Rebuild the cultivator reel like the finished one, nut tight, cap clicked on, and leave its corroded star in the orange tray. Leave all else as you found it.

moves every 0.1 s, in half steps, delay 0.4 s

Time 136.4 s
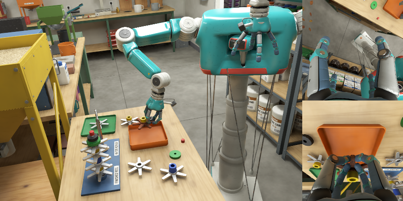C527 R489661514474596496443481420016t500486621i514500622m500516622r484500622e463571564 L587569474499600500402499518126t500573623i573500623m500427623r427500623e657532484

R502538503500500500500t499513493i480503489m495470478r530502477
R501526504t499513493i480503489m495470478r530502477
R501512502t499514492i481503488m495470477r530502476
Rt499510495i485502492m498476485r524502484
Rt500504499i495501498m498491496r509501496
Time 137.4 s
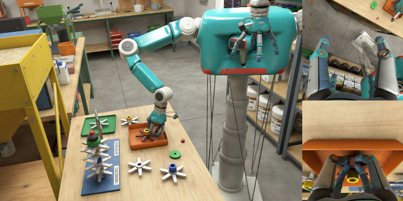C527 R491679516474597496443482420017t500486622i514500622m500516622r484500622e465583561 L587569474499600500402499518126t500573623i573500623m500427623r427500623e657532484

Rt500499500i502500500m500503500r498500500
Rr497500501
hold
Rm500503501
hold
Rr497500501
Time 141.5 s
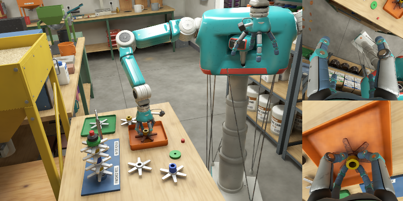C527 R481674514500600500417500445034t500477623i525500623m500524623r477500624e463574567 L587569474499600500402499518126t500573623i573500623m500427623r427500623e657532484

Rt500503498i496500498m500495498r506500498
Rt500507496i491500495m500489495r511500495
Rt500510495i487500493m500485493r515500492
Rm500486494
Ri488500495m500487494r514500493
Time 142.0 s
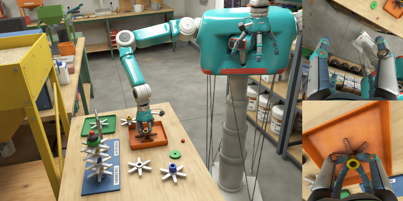C527 R480674514500600500417500445026t500481624i520500624m500521624r481500624e463574568 L587569474499600500402499518126t500573623i573500623m500427623r427500623e657532484

hold
hold
R500480500
R498462501
R489458508
R474468519
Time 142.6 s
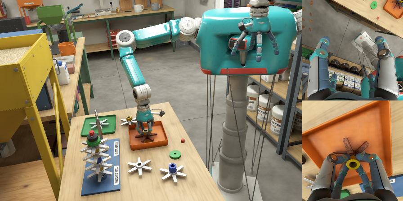C527 R480674514500600500417500445023t500482623i519500623m500519623r482500623e463574568 L587569474499600500402499518126t500573623i573500623m500427623r427500623e657532484

R455480527
R438490534
R421494541
R410494549
R405494553
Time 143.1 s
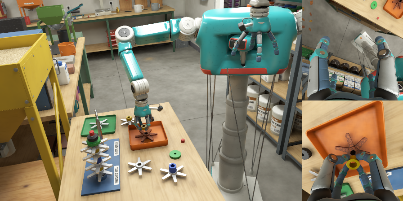C527 R478667516500600500417500445023t500482623i519500623m500519623r483500623e462569571 L587569474499600500402499518126t500573623i573500623m500427623r427500623e657532484

R404494551
R404494551
R404494551
R405492550
R407492552
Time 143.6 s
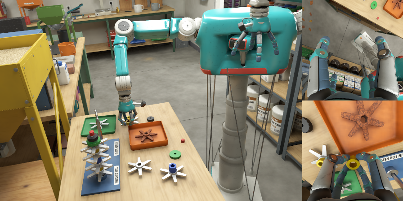C527 R456666527500600500417500445023t500482623i519500623m500519623r483500623e461562580 L587569474499600500402499518126t500573623i573500623m500427623r427500623e657532484

R410494549
R416496545498498501500e499518496
R435496536
R456494524
R480496514
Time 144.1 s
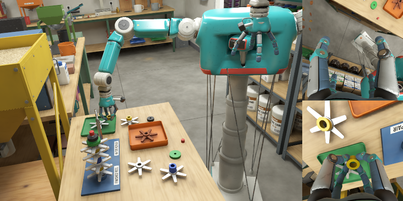C527 R430665540500600500416500445023t500482623i519500623m500519623r483500623e461561584 L587569474499600500402499518126t500573623i573500623m500427623r427500623e657532484

R493496505
hold
hold
hold
R500514503
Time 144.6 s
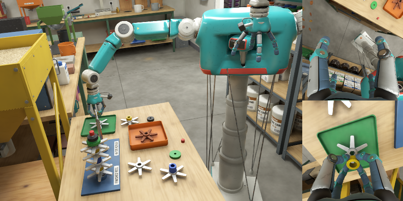C527 R415664549500600500417500444023t500482623i519500623m500519623r483500623e461566583 L587569474499600500402499518126t500573623i573500623m500427623r427500623e657532484

R500528503
R500538503
R500538503
R502532503
R501522502
R500510500
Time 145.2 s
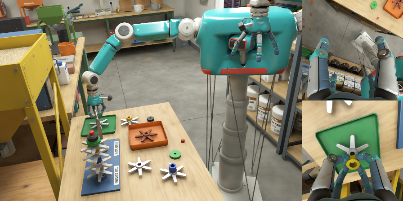C527 R415667549500600500417500444023t500482623i519500623m500519623r483500623e461568582 L587569474499600500402499518126t500573623i573500623m500427623r427500623e657532484

Rt500506497i491500496m500490495r510500496
Rt500502499i497500499m500497499r503500499
Rt500499500i501500500m500501500r499500500
R501502502t500498500i502500500m500502500r498500500
Rt500497500i503500500m500503500r496500501
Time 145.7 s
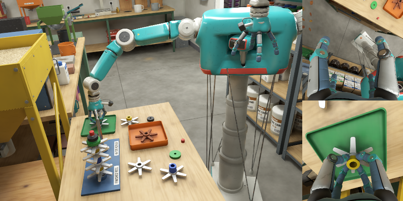C527 R415675549499600500417500444023t500482623i519500623m500519623r483500623e461575580 L587569474499600500402499518126t500573623i573500623m500427623r427500623e657532484

Rt500496500i503500500m500504500r495500501
Rt500493500i508500500m500507500r488500501
Rt500494500i506500500r486500501
Ri503500500r489500501
Rt500498500r497500500
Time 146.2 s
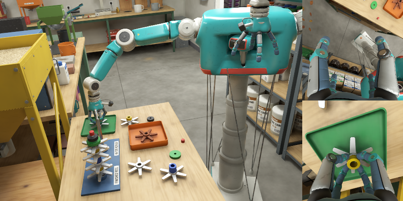C527 R415675549499600500417499444028t500480623i523500623m500522623r482500622e461575580 L587569474499600500402499518126t500573623i573500623m500427623r427500623e657532484

Rr501500500
hold
hold
R500480500
R501464502
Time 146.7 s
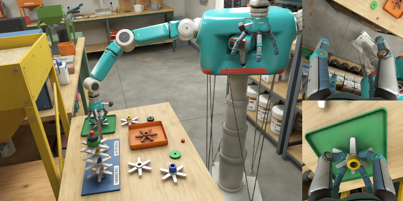C527 R415675549500600500417500444042t500472623i528500623m500528623r470500623e462575580 L587569474499600500402499518126t500573623i573500623m500427623r427500623e657532484

R501454502
R506456501501500502500
R518460497502500506500
R531468495503500510500
R543486494503500515500
R546504492504498517500t500503500i496500500m500496500r504500500
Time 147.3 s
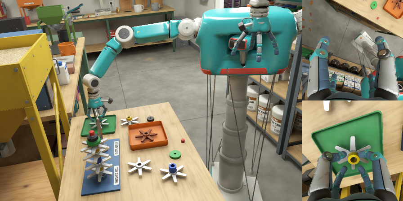C527 R415669549499600500417499444043t500472623i528500623m500528623r471500623e461570582 L587569474499600500402499518126t500573623i573500623m500427623r427500623e657532484

R543516491503498515500t500504500m500495500
R534520493502500513500t500500501i499500500m500499500r501500500
R519514496t500504499i494500498m500494498r506500498
R507504500t500501500i499500500m500499500r502500500
Rt500503499i496500499m500495499r504500499
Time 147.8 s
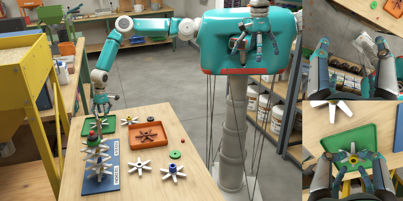C527 R423664547489599503418492443042t500473623i528500623m500528623r472500623e462559586 L587569474499600500402499518126t500573623i573500623m500427623r427500623e657532484

Rt500506498i492500497m500492497r508500497
Rt500500501i501500501m500501501r499500501
Rt500498501
hold
hold
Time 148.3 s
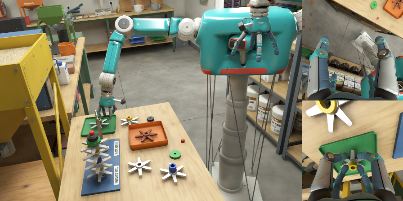C527 R428667546483598503419488443033t500477623i523500622m500523622r477500622e462559585 L587569474499600500402499518126t500573623i573500623m500427623r427500623e657532484

R500520500500498500500
R498542501
R497548502
R496540501
R498522501
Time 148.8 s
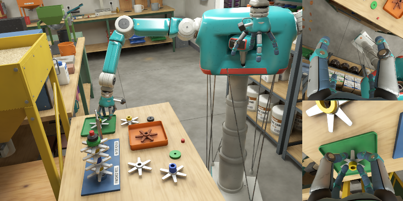C527 R428667546483598503419488443033t500476623i523500623m500523623r477500623e462559585 L587569474499600500402499518126t500573623i573500623m500427623r427500623e657532484

hold
hold
hold
hold
R496498501
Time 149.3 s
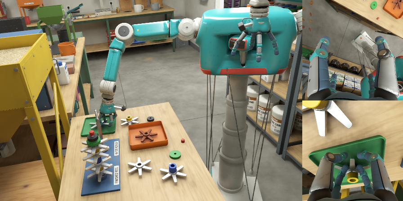C527 R427678546483599503419488443034t500476623i524500623m500523623r476500623e461568582 L587569474499600500402499518126t500573623i573500623m500427623r427500623e657532484

R490498503500498500500
R488498504
R490498503t500504500i495500500m500495500r504500500e500500493
R494500502t500505500r505500500
R498502501t500505500i494500500m500494500r505500500
R501506502t500505500i494500500m500494500r505500500
R501506502t500505500i495500500r505500500
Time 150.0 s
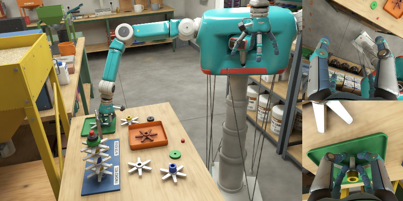C527 R425678547483598503420488442034t500476623i524500623m500523623r476500623e461568582 L587569474499600500402499518126t500573623i573500623m500427623r427500623e657532484

Rt500505497i492500496m500492496r508500496
Rt500511494i483500490m500482489r518500490
R500498500501500504500t500517489i475500482m500473481r527500482
R501494502501500509500i476500483m500473482r527500482
R503488500500500507500t500517489i476500483m500472481r528500481
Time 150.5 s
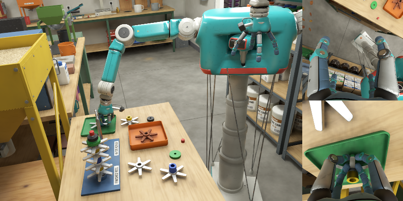C527 R425679547483598503420488442020t500483623i517500624m500517624r482500624e461569581 L587569474499600500402499518126t500573623i573500623m500427623r427500623e657531484

R501484502499500506500i476500484m500472480r529500480
R500486500
Rt500516490
hold
hold
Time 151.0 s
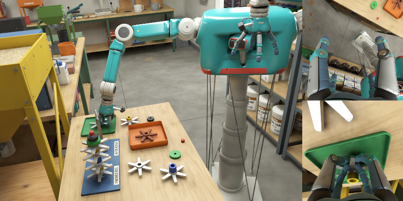C527 R425678547479598504420485442016t500486621i513500621m500515622r483500622e461568581 L587569474499600500402499518126t500573623i573500623m500427623r427500623e657531484

hold
R501476502
R502456499500498500500
R505440487500492500500
R510434473502484499500
R511426460502478499500
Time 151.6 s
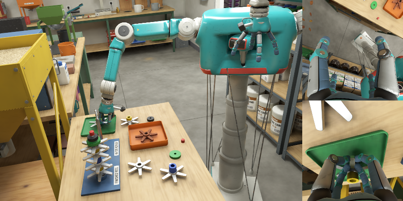C527 R425677547478597504420484442016t500486621i513500621m500515622r483500622e461567582 L587569474499600500402499518126t500573623i573500623m500427623r427500623e657531484

R514418451500474500500
R516414447500472500500i477501485m499472480r529501479
R518412446500472500500i477501485m499472480r529501479
R518412446500470500500i477501485m499472479r529501479
R515412445499470498500i477501485m498472480r529501479
